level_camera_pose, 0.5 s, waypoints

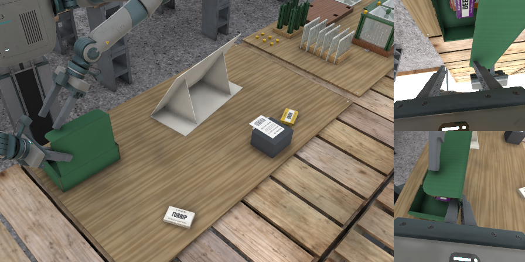R -408 940 888, 49 71 51, 73 -1 -69, 9. L -463 853 971, -49 70 -51, 72 -1 -69, 76. Base. Camera 1083, 1 68 73, 100 -2 0
R398735472549571551573499431009 L384713493451570449572499431076 B500500500

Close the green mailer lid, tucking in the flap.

R394737476566566535568466435005 L379723498457570443571487431076
